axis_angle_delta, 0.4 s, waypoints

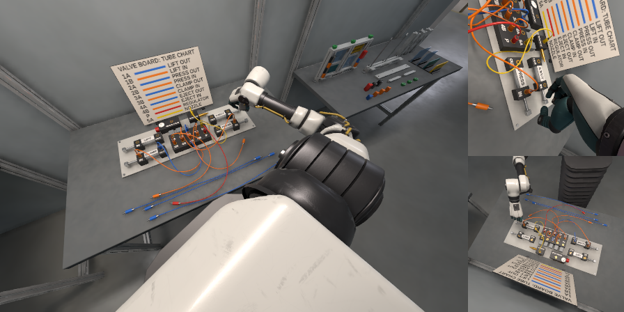R 428 -488 139, -5 -30 -95, 95 28 -14, 10, tips 17 29 107, 18 64 108, 7 44 74, -10 40 66, -22 40 59. Base. Head -45 60. Camera 39 -53 695, 35 -35 -87, -71 -71 0

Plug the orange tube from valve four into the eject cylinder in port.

position: -3.1 2.3 -0.2; rotation: -0.78 0.12 0.61 27.7; thumb: 0.0 0.0 0.0; index: 0.0 0.0 0.0; middle: 0.0 0.0 0.0; ring: 0.0 0.0 0.0; little: 0.1 0.0 0.0
base: 0.0 0.0 0.0
